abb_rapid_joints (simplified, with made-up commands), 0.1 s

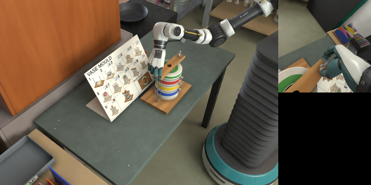R joints 42 25 74 45 -90 -39, 593 -353 230, 0 0 -100, 79 61 0, 43, tips 10 17 124, 24 75 125, 6 75 125, -10 40 66, -22 39 59. Torso joints 444. Base. Camera 1290 368 1148, -43 -54 -72, -79 62 0
MoveAbsJ [42.4,24.8,74.3,45.4,-89.6,-39.0], v10, fine, tool0;
g_MoveTo 43.1;
Set_thumb [9.9,17.3,124.3];
Set_index [23.5,75.4,125.4];
Set_middle [5.7,75.3,125.2];
Set_ring [-9.7,40.1,65.9];
Set_little [-21.6,39.3,59.0];
Set_torso [444.1];
Set_base [0.0,0.0,0.0];

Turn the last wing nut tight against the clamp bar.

MoveAbsJ [42.1,22.7,75.6,43.5,-90.0,-37.7], v150, fine, tool0;
g_MoveTo 45.0;
Set_thumb [14.3,14.9,124.2];
Set_index [24.1,76.0,125.5];
Set_middle [5.7,75.3,125.3];
Set_ring [-9.8,40.0,65.5];
Set_little [-21.3,39.3,58.4];
Set_base [0.0,0.1,0.0];
